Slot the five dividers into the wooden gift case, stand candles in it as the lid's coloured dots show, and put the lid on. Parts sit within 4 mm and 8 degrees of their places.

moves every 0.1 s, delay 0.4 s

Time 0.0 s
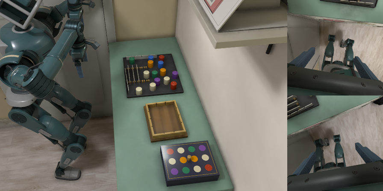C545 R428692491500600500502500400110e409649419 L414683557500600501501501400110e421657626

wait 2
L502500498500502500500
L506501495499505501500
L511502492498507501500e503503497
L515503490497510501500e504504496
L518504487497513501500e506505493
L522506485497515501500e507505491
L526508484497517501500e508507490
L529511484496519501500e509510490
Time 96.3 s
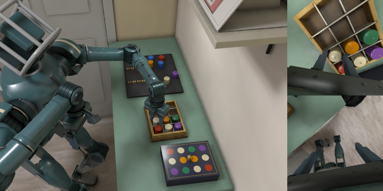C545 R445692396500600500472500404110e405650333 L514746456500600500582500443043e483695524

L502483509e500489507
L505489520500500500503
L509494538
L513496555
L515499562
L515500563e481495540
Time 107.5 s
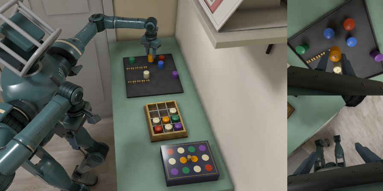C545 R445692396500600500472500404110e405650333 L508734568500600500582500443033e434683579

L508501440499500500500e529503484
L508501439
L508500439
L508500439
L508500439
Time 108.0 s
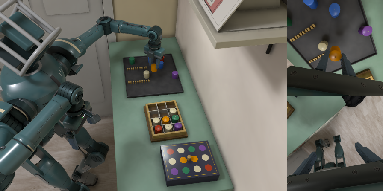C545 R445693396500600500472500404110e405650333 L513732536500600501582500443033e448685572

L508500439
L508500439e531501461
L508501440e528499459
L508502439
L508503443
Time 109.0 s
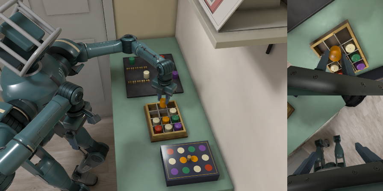C545 R445692396500600500472500404110e405650333 L523732474500600501582501443033e480689536

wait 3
L500500501
hold
L500500501
hold
hold
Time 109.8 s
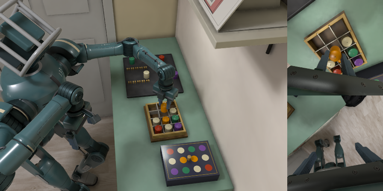C545 R445692396500600500472500404110e405650333 L524734469500600500582500443033e482690530

L499506500
L499513500
L500520500
L500523500
L500521500
L500515500
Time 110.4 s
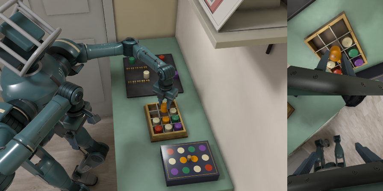C545 R445692396500600500472500404110e405650333 L524736470500600500582500443033e481691531

L499509500
L500504500500500500510
L500502500500500500509
hold
hold
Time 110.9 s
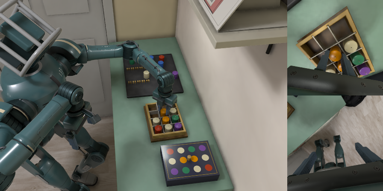C545 R445692396500600500472500404110e405650333 L524745470500600500582500443033e481695531

L500498501
L500490500e501493500
L500481501e501490501
L497482508e498491509
L493489519500500500504
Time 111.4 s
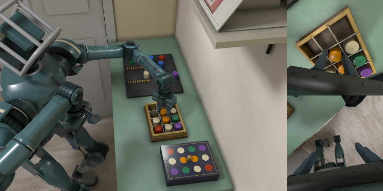C545 R445692396500600500472500404110e405650333 L523746470500600500582500443042e481695531

L487494536
L481496551
L478498558
L477500559
L477501559
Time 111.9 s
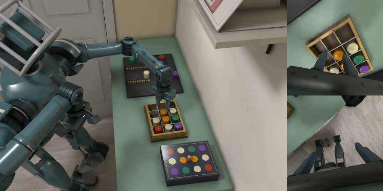C545 R445692396500600500472500404110e405650333 L520739478500600500582500443046e478692540

L478500559
L478499558
L478500558
L478500558
L478500558
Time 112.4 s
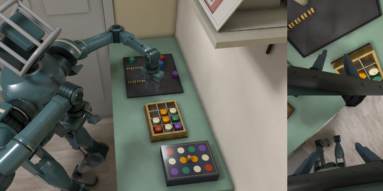C545 R445692396500600500472500404110e405650333 L508738508501600500582499443046e461690562

L478499559
L477500559e453488514
L477500559
L478500559
L478502558
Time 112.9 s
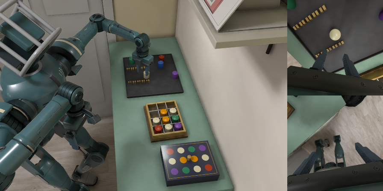C545 R445692396500600500472500404110e405650333 L495738540500600500582500443046e434683579

L478505556
L484507541e481498500
L490508526
L496506512
L499502503
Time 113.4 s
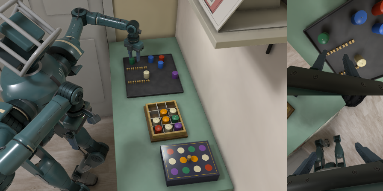C545 R445692396500600500472500404110e405650333 L481740575500600499582499443046e407675583

L500500500501500500500
hold
L501501499
L501505498
L501510498
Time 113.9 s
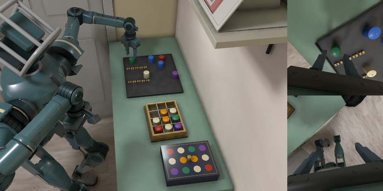C545 R445692396500600500472500404110e405650333 L478742582500600499582499443046e404675583

L500512498
L500512499
L500509499
L500507500500500500483
hold
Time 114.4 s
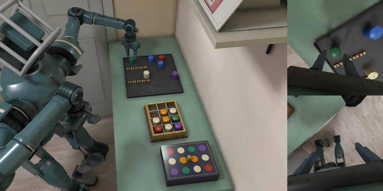C545 R445692396500600500472500404110e405650333 L478746581500600500582500443046e405675583

hold
hold
L501498500
L501491500
L500482500500500500494
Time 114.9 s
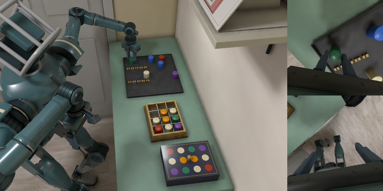C545 R445692396500600500472500404110e405650333 L478749581500600500582500443033e405676583

L499474500
L500470498
L502474491
L506481481
L511488463e515507501
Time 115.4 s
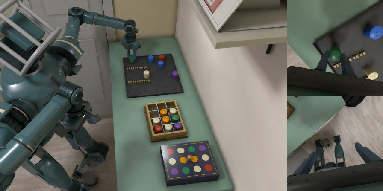C545 R445692396500600500472500404110e405650333 L478743581500600500582500443033e405675583

L515493447
L517497441
L516500441
L516501441499500500500
L516501440
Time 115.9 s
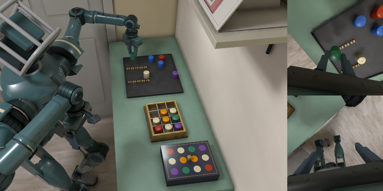C545 R445692396500600500472500404110e405650333 L483732565500600501582500443033e410677583

L516501440
L516500440
L516500440
L517500441
L516500441499500500500e546509467
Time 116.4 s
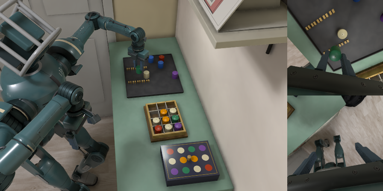C545 R445692396500600500472500404110e405650333 L492732533500600501582501443033e434682579

L516500441
L516500441
L516501441
L516502441
L515503443
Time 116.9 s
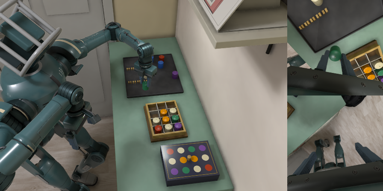C545 R445692396500600500472500404110e405650333 L502731500500600500582501443033e462689561

L511505458
L506505475
L503503490
hold
hold
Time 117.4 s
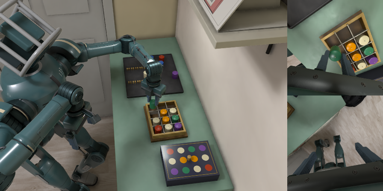C545 R445692396500600500472500404110e405650333 L511733470499600501582501443033e479692536

L500500500
L500501500
L500506500e499499503
L500513501
L500519501
L500523500
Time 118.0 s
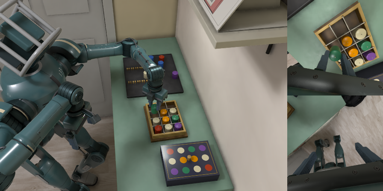C545 R445692396500600500472500404110e405650333 L512734467500600500582500443033e480693534

L500521500
L499515500
L499509500
L500504500500500500510
hold
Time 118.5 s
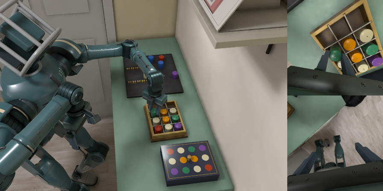C545 R445692396500600500472500404110e405650333 L512744467500600500582500443033e479696534

hold
L500500500
L500498500
L500490500
L500481502
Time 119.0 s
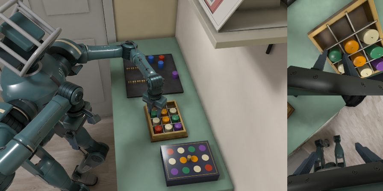C545 R445692396500600500472500404110e405650333 L512746467500600500582500443043e479697534

L501483509
L503489519500500500503
L506494538
L508496554e481493539
L508499561e476492542
L508500561e475494537
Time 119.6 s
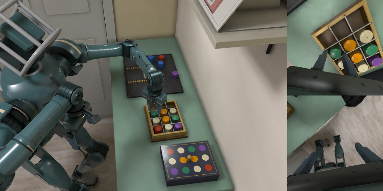C545 R445692396500600500472500404110e405650333 L512740470500600500582500443044e478695538

L508500561e474493534
L508500561
L508500561
L508499561
L508500561
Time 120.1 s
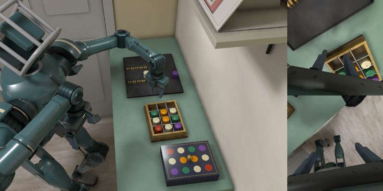C545 R445692396500600500472500404110e405650333 L515739501500600500582500443046e465691558

L508500560501500500500
L508500560
L508500561
L508500561
L508501561
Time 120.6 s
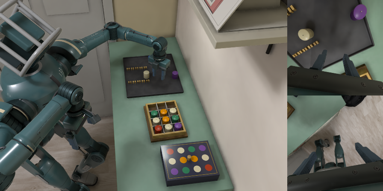C545 R445692396500600500472500404110e405650333 L519739535500600499582500443046e452688570

L508503561
L507505557
L505507543
L504508525
L502506511
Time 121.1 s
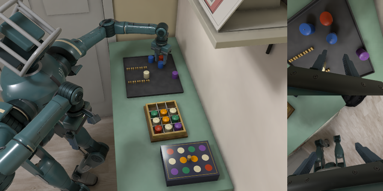C545 R445692396500600500472500404110e405650333 L523739565500600499582500443046e448687572

L501502503
hold
hold
hold
hold
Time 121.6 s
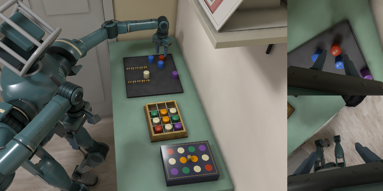C545 R445692396500600500472500404110e405650333 L525742585500600500582500443046e451689570

L500500499
hold
hold
hold
L501506500e503499499
L502511501e504500498
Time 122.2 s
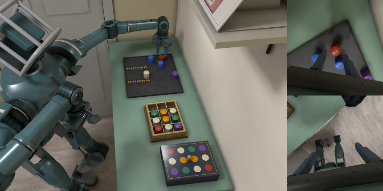C545 R445692396500600500472500404110e405650333 L525742585500600500582500443046e452689570

L502513501e504502498
L501512501
L500509501
L500506500500500500483
L500503500
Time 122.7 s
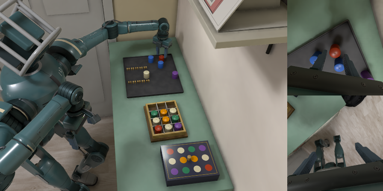C545 R445692396500600500472500404110e405649333 L526745585500600500582500443046e452689570

hold
hold
L500499500
L500492500
L500482500500500500494
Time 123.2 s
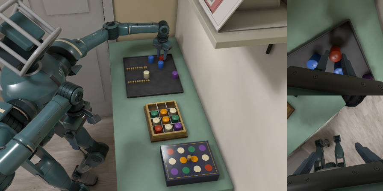C545 R445692396500600500472500404110e405650333 L526749585500600500582500443033e453690569

L500474500
L500470498
L501473491
L501480480
L503487463
L504493448
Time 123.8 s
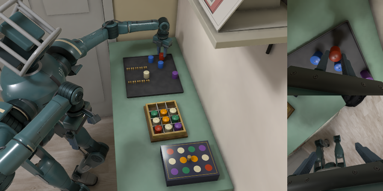C545 R445692396500600500472500404110e405650333 L526740585500600500582500443033e452687570

L504497440
L503500440e508500494
L503501440
L504500440
L504500440
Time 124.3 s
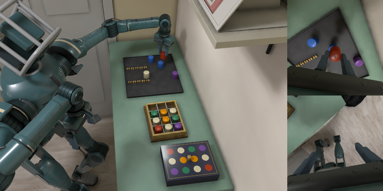C545 R445692396500600500472500404110e405650333 L527732566500600501582500443033e454687569

L503500440
L503500440
L503501440e521501475
L503501440
L503500441
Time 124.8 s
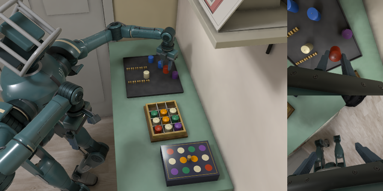C545 R445692396500600500472500404110e405650333 L530732536500600500582500443033e461688563

L503501440
L503503443
L503504457
L502505475
L501503489
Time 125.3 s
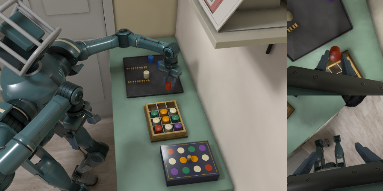C545 R445692396500600500472500404110e405650333 L532732500499600500582501443033e476690543

hold
L500500500
hold
hold
hold
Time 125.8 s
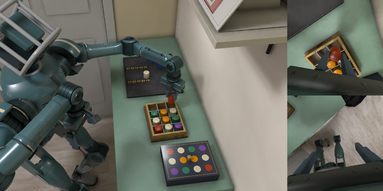C545 R445692396500600500472500404110e405650333 L533734483500600500582501443033e480691534

L499500501
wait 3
L501506500
L501513500
L500520500e499506501
L500523500e499507501
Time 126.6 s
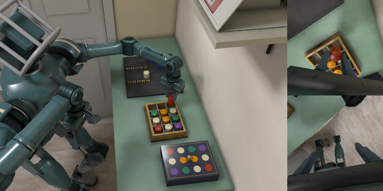C545 R445692396500600500472500404110e405650333 L533734483500600500582500443033e480691535

L500520500e499506501
L500515500
L500509500
L500505500500499500510
hold
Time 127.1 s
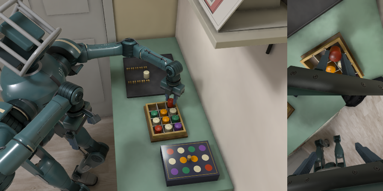C545 R445692396500600500472500404110e405650333 L533743483499600500582501443033e480695535

hold
hold
L500498500
L500489500
L500481501
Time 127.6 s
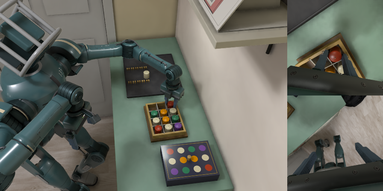C545 R445692396500600500472500404110e405650333 L533746483500600500582500443043e479696535

L496483507
L492489516500500500503
L486494533
L479497546
L476498552
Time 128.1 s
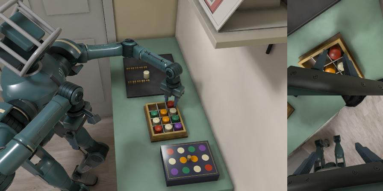C545 R445692396500600500472500404110e405650333 L533741484500600500582500443043e479693536

L475499552
L476500552
L476500551500501500500
L476500552
L476500552
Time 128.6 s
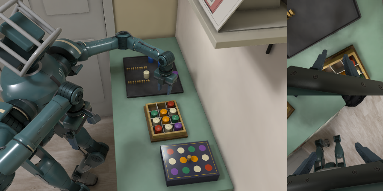C545 R445692396500600500472500404110e405650333 L524739503500600500582500443046e469693553

L475502552
L477505549
L483507537
L489508522
L495506510
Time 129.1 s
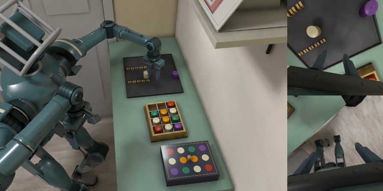C545 R445692396500600500472500404110e405650333 L508739534501600500582499443046e442686576

hold
hold
hold
hold
hold
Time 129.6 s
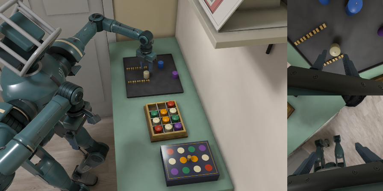C545 R445692396500600500472500404110e405650333 L501742548500600500582500443046e433683579

L501500499
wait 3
L500505500
L500510500
L499513501
L499512501
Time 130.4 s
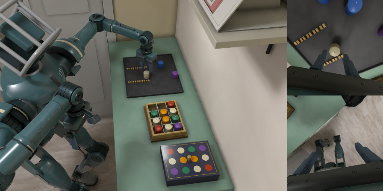C545 R445692396500600500472500404110e405650333 L501742548500600500582500443046e434683579

L500509500
L500506500500500500483
L500503500
L500501500
hold
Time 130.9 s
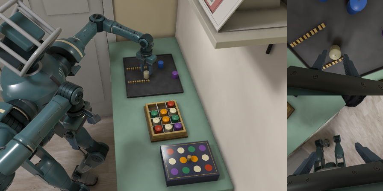C545 R445692396500600500472500404110e405650333 L501747548500600500582500443046e434683579

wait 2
L500499500500500500494
L500492500
L500482500
L500474500
L501470498
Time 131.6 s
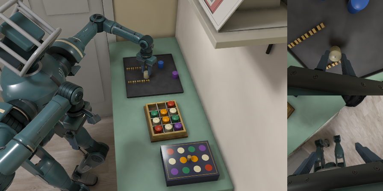C545 R445692396500600500472500404110e405650333 L501749548500600500582500443033e434683579

L503473490
L506480479
L512488460
L517493442e543511479
L518497436e546510472
